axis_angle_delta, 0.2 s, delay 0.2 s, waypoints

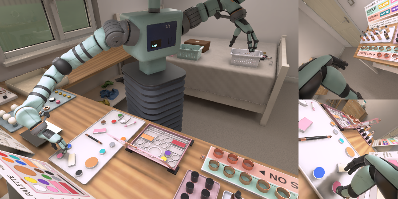R 176 -629 51, 0 0 -100, 82 57 0, 39, tips 12 13 105, 20 65 105, 5 65 105. L 418 176 411, 0 0 -100, -100 0 0, 81, tips 13 10 103, 18 -89 104, 3 -90 105. Base. Camera 863 -554 642, -73 43 -53, 53 85 -4

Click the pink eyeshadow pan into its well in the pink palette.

right position: -0.4 -1.2 -0.1; rotation: -0.26 -0.04 -0.96 1.6; gripper: 3.9; thumb: 0.0 0.0 0.0; index: 0.0 0.0 0.0; middle: 0.0 0.0 0.0
left position: 0.1 0.1 0.0; rotation: 0.77 0.52 0.38 0.3
base: 0.0 0.0 0.1
